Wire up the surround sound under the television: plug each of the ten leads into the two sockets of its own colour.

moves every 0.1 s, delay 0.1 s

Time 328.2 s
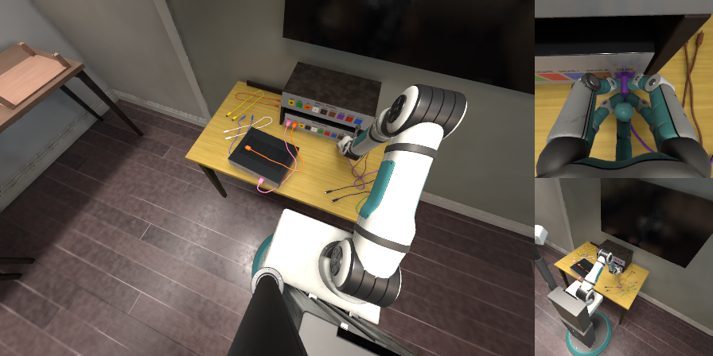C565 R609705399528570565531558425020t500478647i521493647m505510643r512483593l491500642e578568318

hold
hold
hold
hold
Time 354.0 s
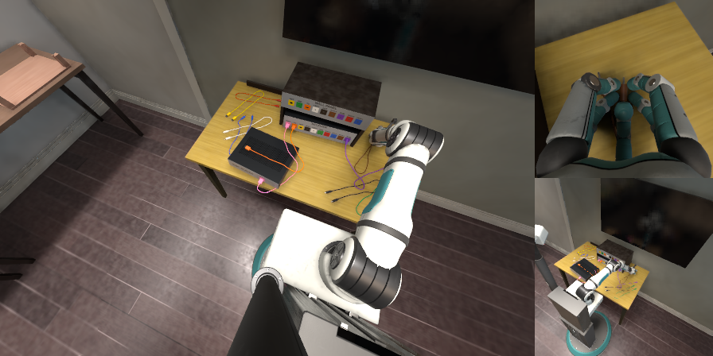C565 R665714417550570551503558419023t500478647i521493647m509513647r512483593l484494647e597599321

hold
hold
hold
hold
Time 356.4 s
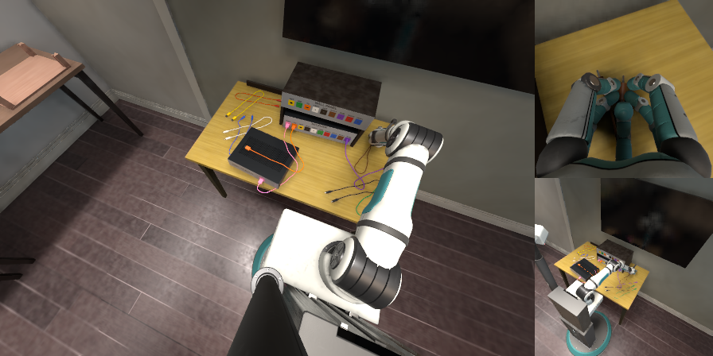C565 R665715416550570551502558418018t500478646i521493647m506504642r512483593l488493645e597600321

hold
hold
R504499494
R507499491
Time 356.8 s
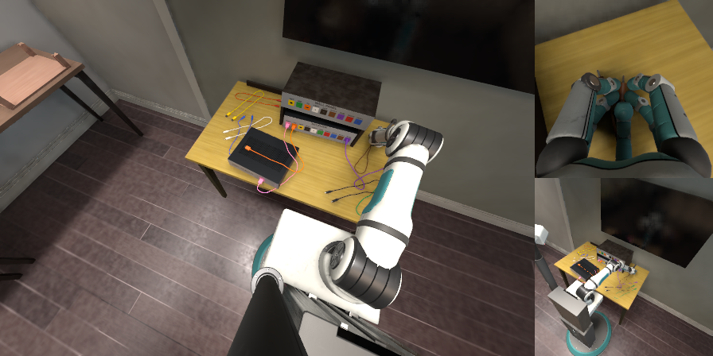C565 R665715416550570551502558418018t500478646i521493647m506504642r512483593l488493645e597599321

R506499493
R502499497
hold
hold
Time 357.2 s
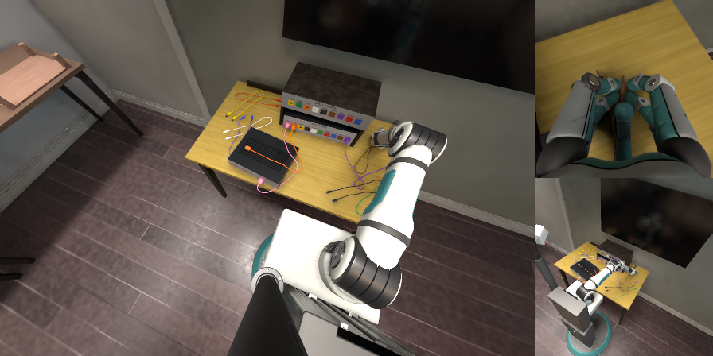C565 R667715414550570551502558418018t500478646i521493647m506505643r512483593l488493645e598599320

Rm505506500l492498500
hold
Rm505507500
Rm505507501l492497500
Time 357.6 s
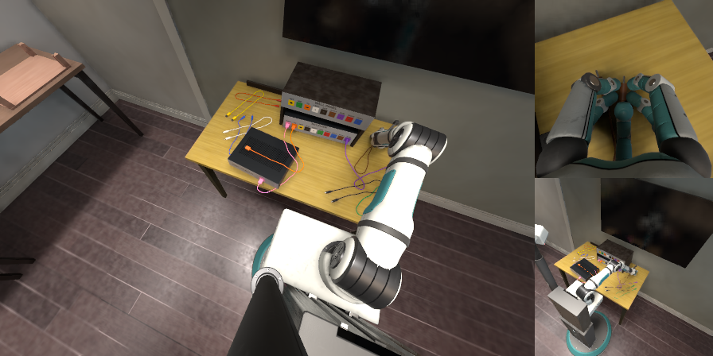C565 R667715414550570551502558418022t500478646i521493647m510509642r512483593l483491644e598599320

Rm503504501l494498501
Rm501502501l497499502
Rl503502502
Rl507504500
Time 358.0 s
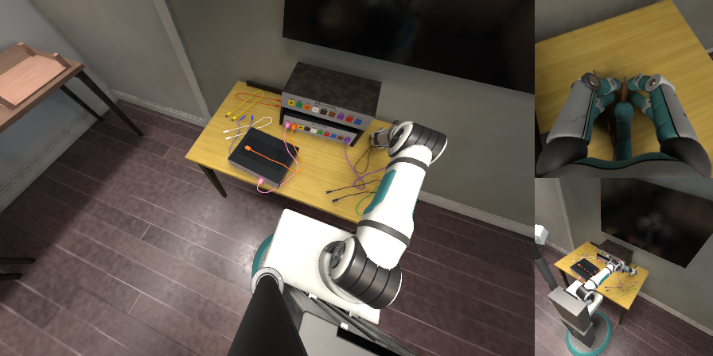C565 R667715414550570551502558418025t500478647i521493647m513513643r512483593l481489645e598599320

Rl507505500
Rm500499500l507505500
Rl505504500
Rl501503500
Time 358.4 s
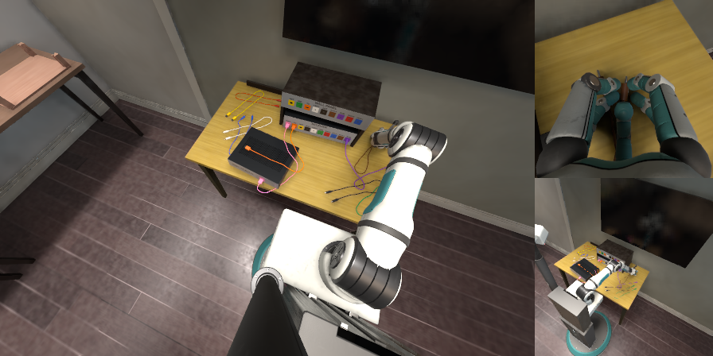C565 R667715414550570551502558418025t500478647i521493647m513513643r512483593l489493646e598599320

Rl496500499
Rl492498500
Rl493497500
Rl492495501
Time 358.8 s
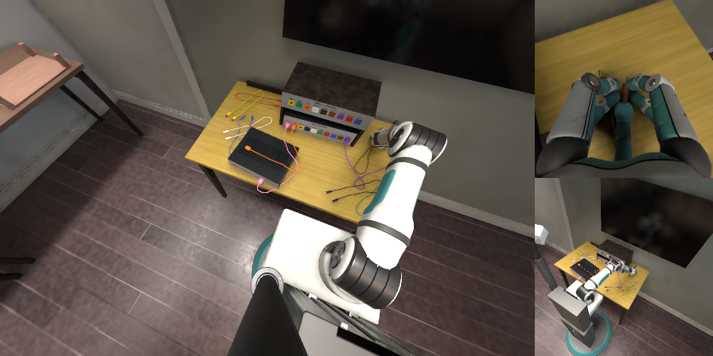C565 R667715414550570551502558418025t500478646i521493647m513512643r512483593l486493644e598599320

Rl491494502
Rl492495502
Rl495498503
Rl501502502
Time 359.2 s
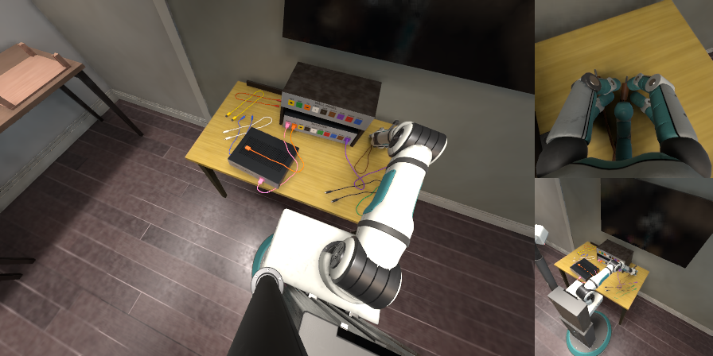C565 R667715414550570551502558418025t500478646i521493647m513512643r512483593l479487645e598599320

Rl506507500
Rl506509500
R501500498l506511499
R501500497l506510498
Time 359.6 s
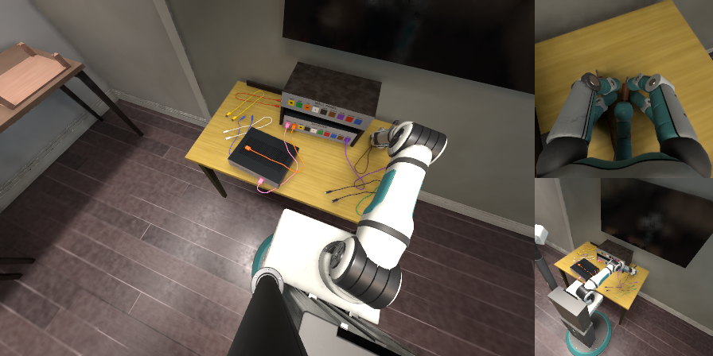C565 R667715414550570551503558418025t500478647i521493647m513512643r512483593l486493646e598599320

R501500497l503508498
R501500497l498503498
Rl493497500
Rl494493500
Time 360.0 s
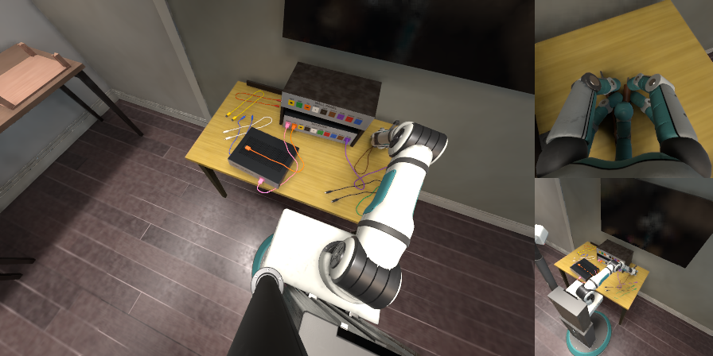C565 R667715414550570551502558418025t500478646i521493647m513512643r512483593l489497643e598599320

Rl494489500
Rl492488502
Rm499500501l497498503
Rm498500502l501506502
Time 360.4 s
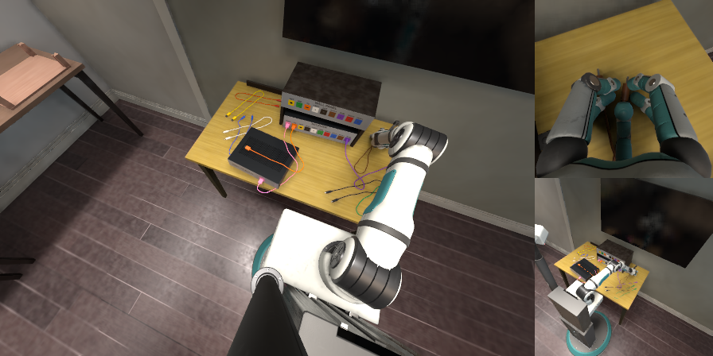C565 R667715414550570551502558418024t500478646i521493647m512512643r512483593l482485644e598599320

Rm493495500l505510501
Rl510509496
Rm490490493l513512491
Rm490488491l513513490
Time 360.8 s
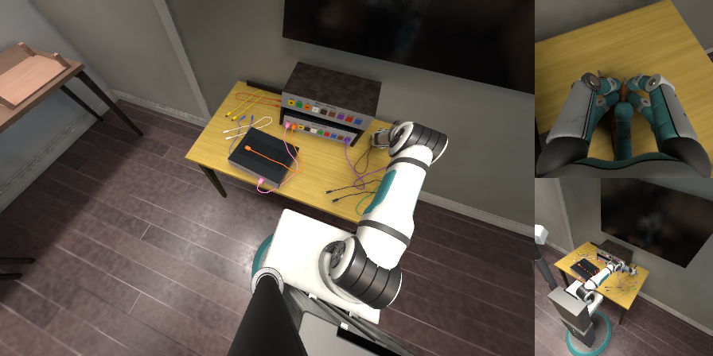C565 R667715414550570551502558418020t500478647i521493647m508509644r512483593l488495644e598599320

Rm489488489l512513489
Rm489489490l512512489
Rl513511489
hold
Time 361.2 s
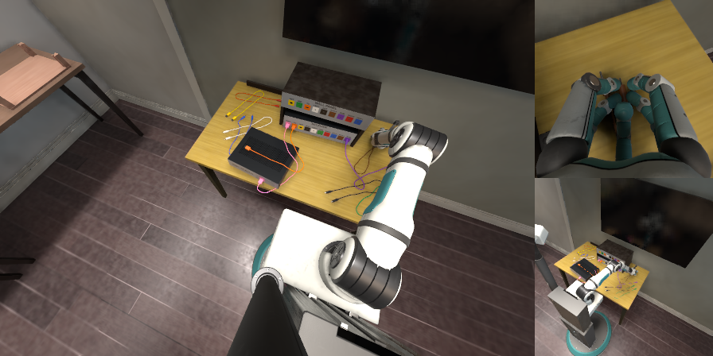C565 R667715414550570551502558418020t500478646i521493647m509507643r512483593l489499642e599599320

Rl513509490
Rm488491491l513508490
hold
hold
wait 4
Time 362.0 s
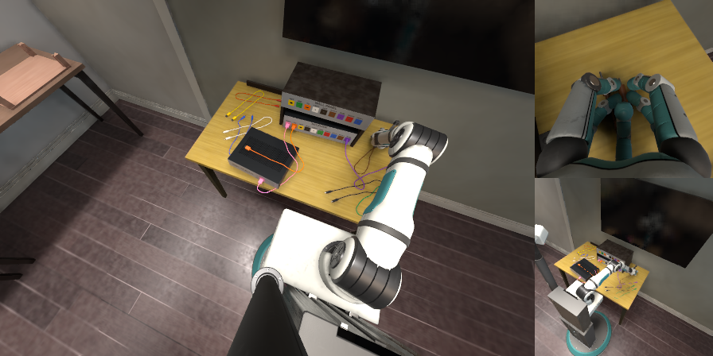C565 R667715414550570551502558418020t500478646i521493647m509507643r512483593l489498642e599599320

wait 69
R500497499
R500495499
R500492499
R500491498
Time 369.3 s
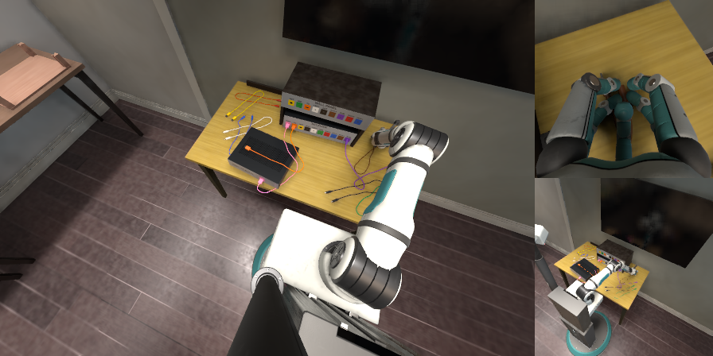C565 R667714414550570551502558418020t500478646i521493647m509506643r512483593l488500642e598598320

hold
hold
R500499499
hold
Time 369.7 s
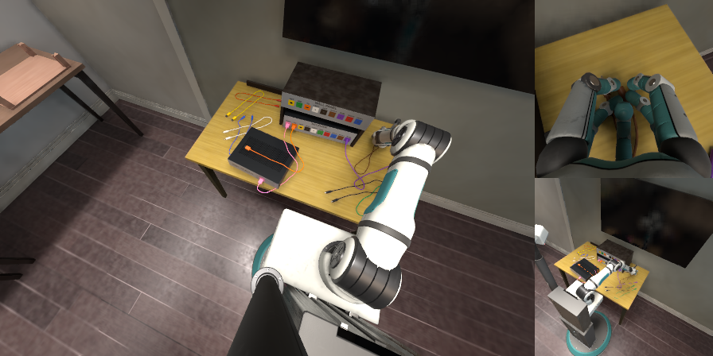C565 R667712414550570551502558418019t500478646i521493647m509505642r512483593l488502642e598596320

hold
hold
R503500495
R506502492
R505504493
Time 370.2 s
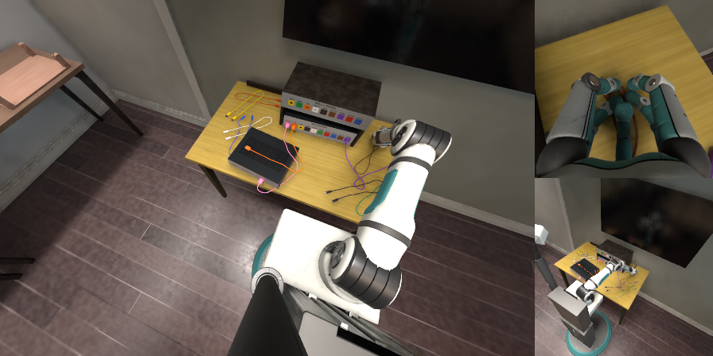C565 R668713413550570551502558418019t500478646i521493647m509505642r512483593l488502642e599597319

R503505496
R501503498
hold
R500499498
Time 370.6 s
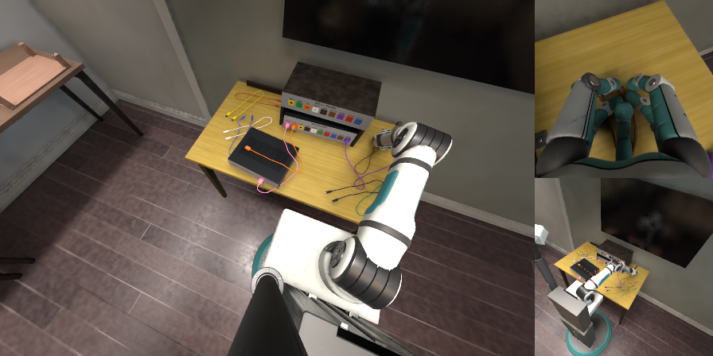C565 R669715412550570551502558418019t500478646i521493647m509505642r512483593l488502642e600598319

hold
hold
hold
Rm502504500l497499499
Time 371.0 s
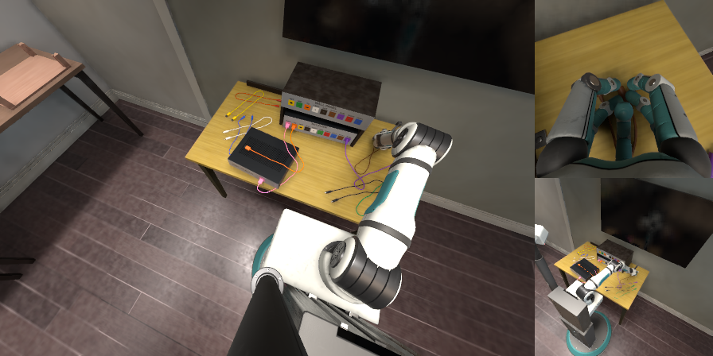C565 R669714412550570551502558418019t500478646i521493647m509505642r512483593l488502642e600598319

Rm504507500l493496500
hold
Rm503508500l493496500
Rm502506503l497497502
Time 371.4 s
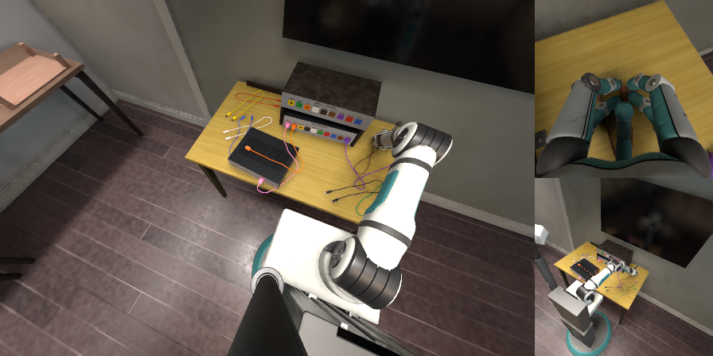C565 R669715412550570551502558418023t500478646i521493647m512510642r512483593l483499641e600598319

Rm500503503l500499503
Rm499500502l503499502
Rm498498501l507501500
Rl508501500
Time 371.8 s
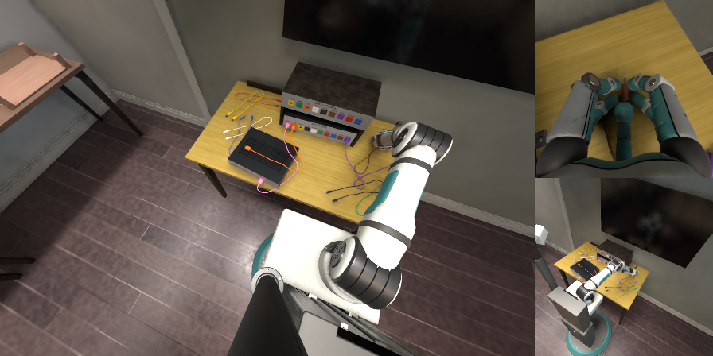C565 R669714412550570551502558418025t500478646i521493647m512514645r512483593l483497643e600598319

Rm499499501l502500502
Rm499500501l498499503
Rm499500501l497498502
Rl497498502
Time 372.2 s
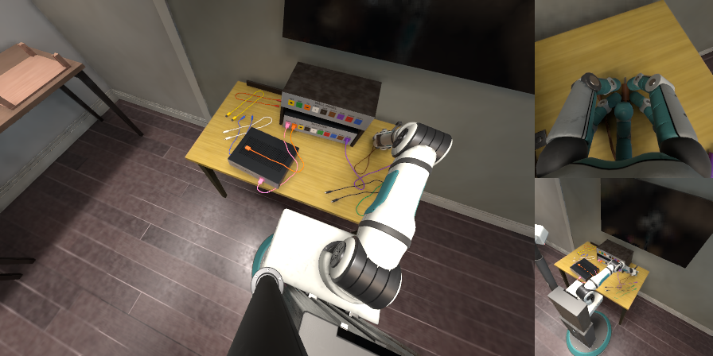C565 R669714412550570551502558418024t500478647i521493647m511513646r512483593l487497645e600598319

Rm499500500l495497503
Rm499500500
Rl494498503
Rl494500502
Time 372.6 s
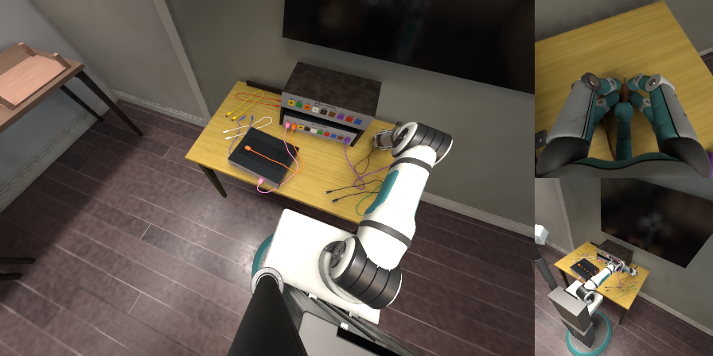C565 R669714412550570551502558418024t500478647i521493647m510513646r512483593l485494647e600598319

R500498499l494502502
R501494497500498500500l495503501
R502494496500497500500l496504500
R502500497l501503499
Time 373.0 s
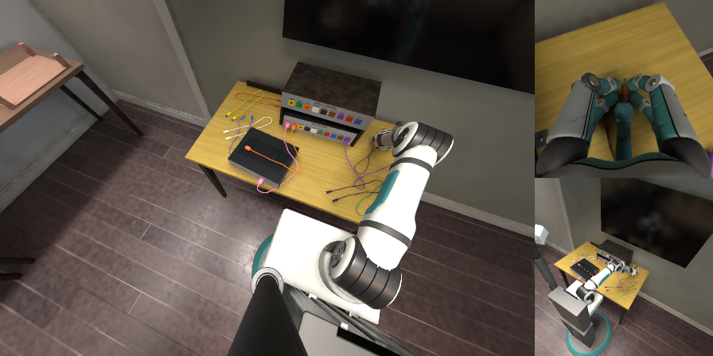C565 R670713411549570552504558418024t500478647i521493647m510513646r512483593l480496648e600596318

R500505498l504500499
R499505499l505498499
R499504499l505498499
R500502499l503498500
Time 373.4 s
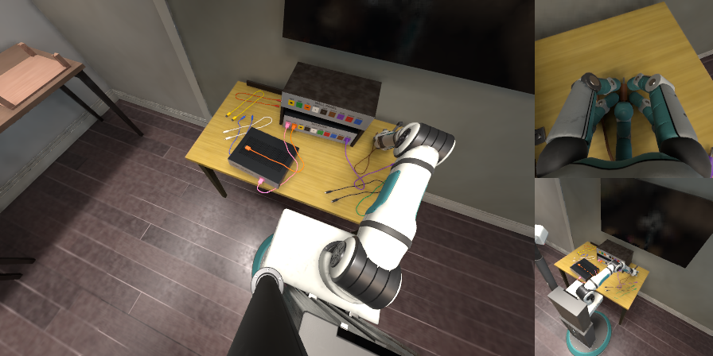C565 R670715411549570552505558418024t500478647i521493647m510512646r512483593l486495646e601598319

Rm499502501l501499501
Rm498504502l498501502
Rm497506503l496502502
Rm496507503l493504501
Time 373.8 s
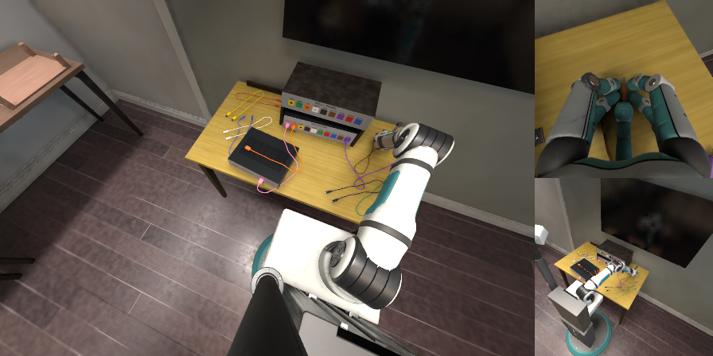C565 R670715411549570552505558418023t500478647i521493647m510511646r512483593l487494647e601598319

Rm497508503l491504501
Rm498509503l490505500
Rm499510503
Rm501510502l492503501
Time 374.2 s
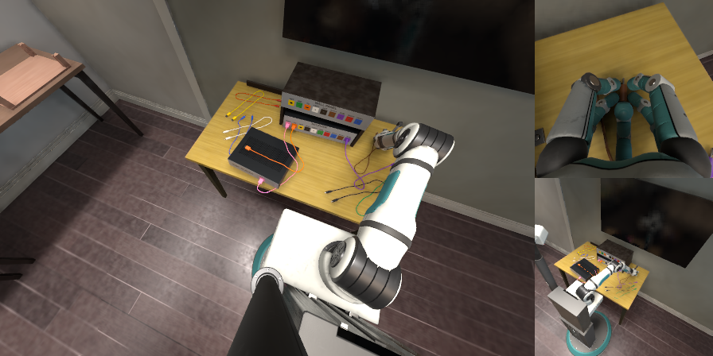C565 R670714412549570552505558419023t500478647i521493647m508513647r512483593l483496646e601598319

hold
hold
hold
hold
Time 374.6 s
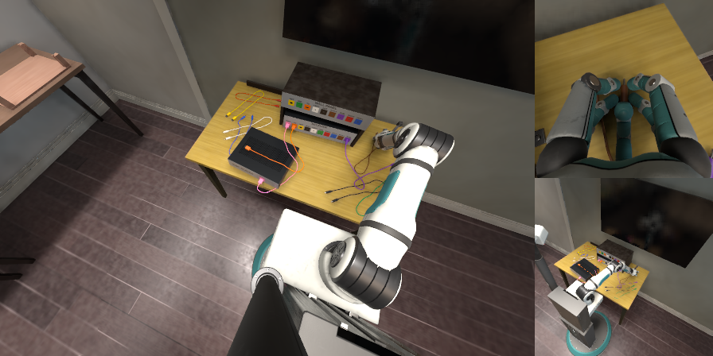C565 R670714412549569553505558419024t500478647i521493647m509514646r512483593l482497645e601598319

Rm495491498l509500500
Rm492487492l513501495
Rl512502495
Rm494494494l505504497
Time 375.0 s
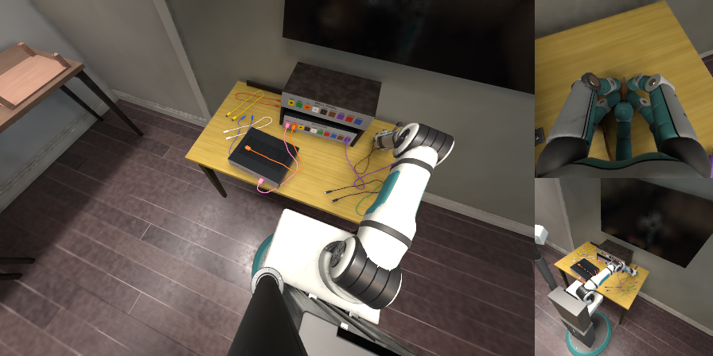C565 R670715411549570552505558418020t500478647i521493647m507507644r512483593l488495644e601598319

Rm494497496l503506498
Rm494497497l502506498
hold
Rm495497497
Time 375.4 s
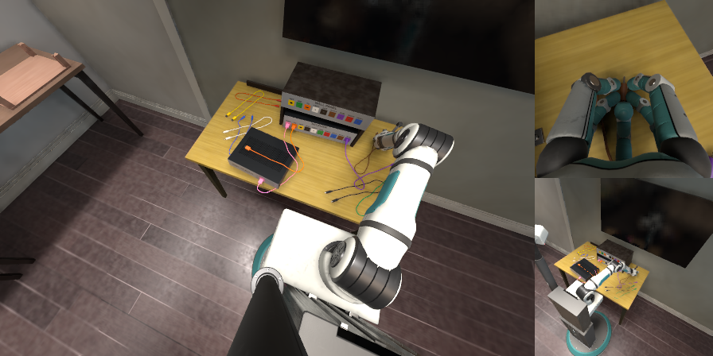C565 R670715411549570552505558419020t500478646i521493647m507508644r512483593l488495645e601598319

hold
Rl502505498
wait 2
Rm490488489l514505491
hold
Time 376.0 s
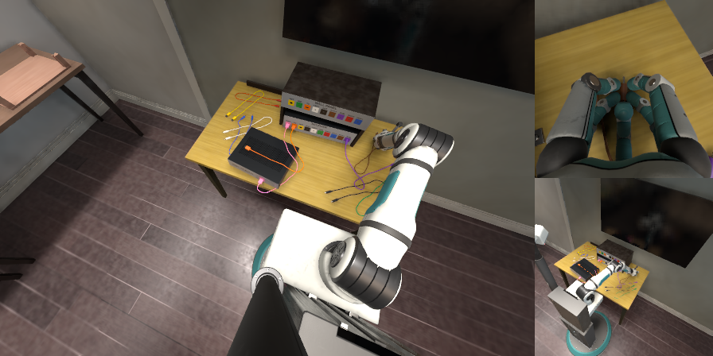C565 R670715411549570552505558419020t500478646i521493647m507508644r512483593l488495644e601598319

Rm490489490
Rm489492492l513507491
hold
hold
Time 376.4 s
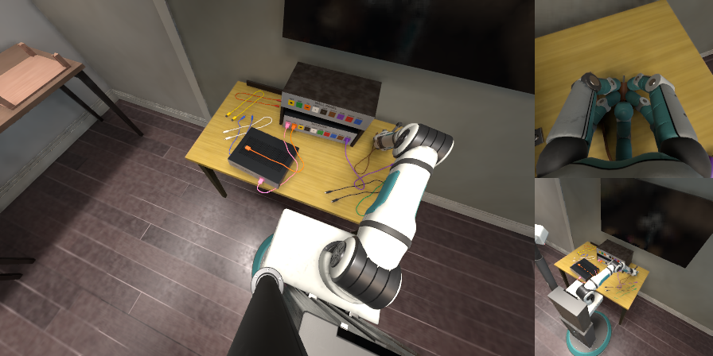C565 R670715411549570552505558418019t500478646i521493647m508506643r512483593l489494644e601598319

hold
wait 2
R500485498
R500471498
R499461497501499500500
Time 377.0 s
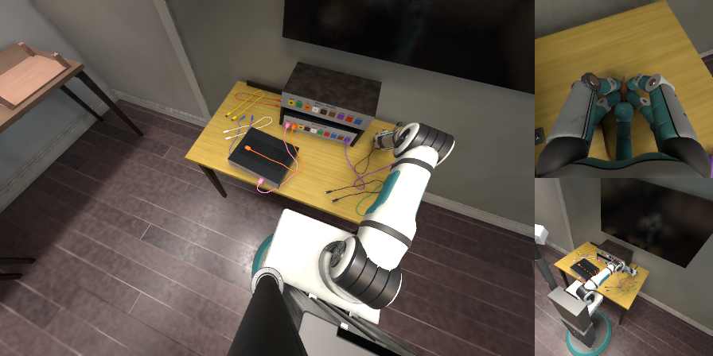C565 R670711411549570552505558419019t500478646i521493647m508506643r512483593l489495644e600593318

R498459496500498501500
R497457494500497501500
R496457491500497500500
R495458487500497501500
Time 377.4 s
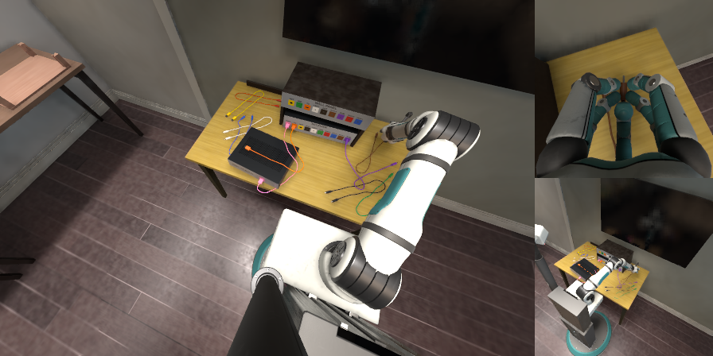C565 R669693410547570554507558419019t500478646i521493647m508506643r512483593l489495644e598577313

R494459486500497501500
R493460485500497501500
R493460485500497500500
R493460484500497500500
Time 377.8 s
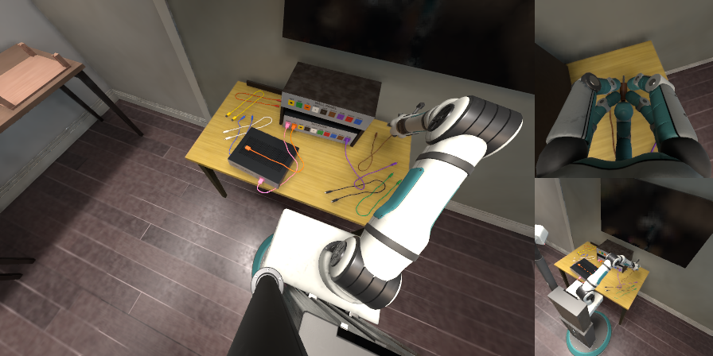C565 R666675405544570556510558419019t500478646i521493647m508506643r512483593l489495644e595562305

R492461484500497500500
R489462483500497500500
R487465481500497500500
R482470478499497500500
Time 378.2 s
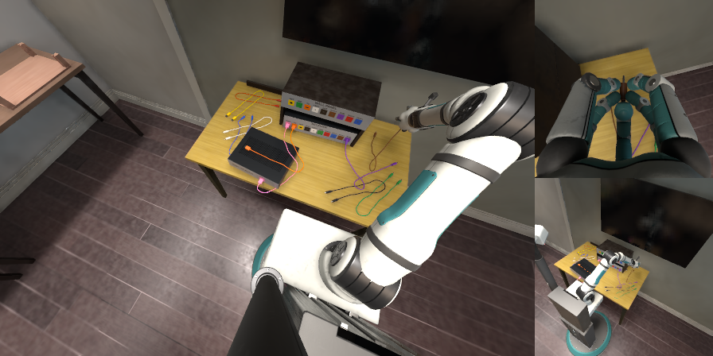C565 R662658399541570559514559420019t500478646i521493647m508506643r512483593l489495644e589549295

R477476476499497501500
R472484474498497502500
R470492473497497502500
R469498474497498502500
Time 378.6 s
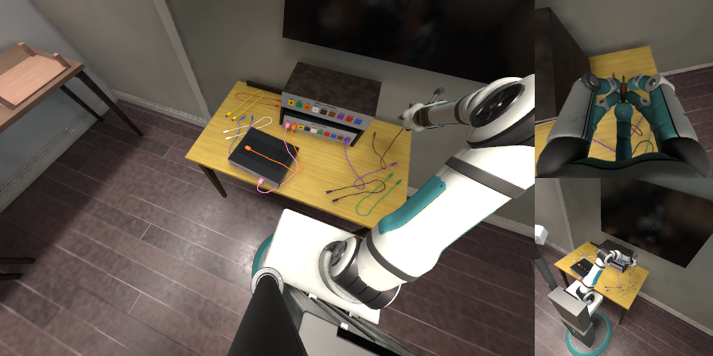C565 R651649389538572559517557420019t500478646i521493647m508506643r512483593l489495644e581539286

R468502474497498502500
R468505474497498502500
R468506474497498502500
R469508474496498502500
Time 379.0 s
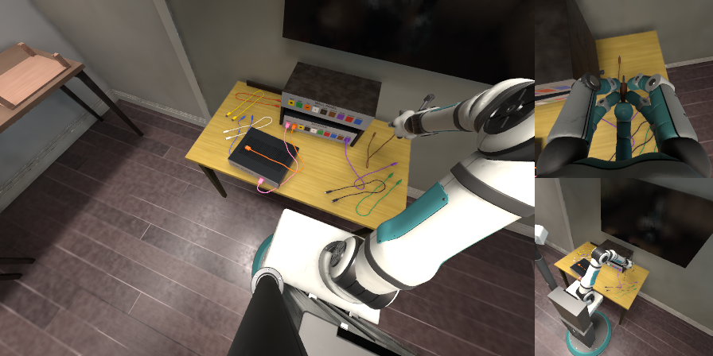C565 R637650378534575556518554418019t500478646i521493647m508506643r512483593l489495644e574533278

R469510474496498502500
R469511475496498502500
R472511477497499502500
R483507485
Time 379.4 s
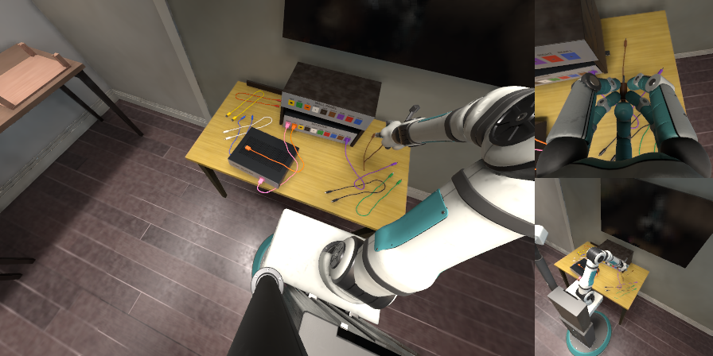C565 R623654368531579553519550415019t500478646i521493647m508506643r512483593l489495644e569530273

R495503494499499501500
hold
hold
hold
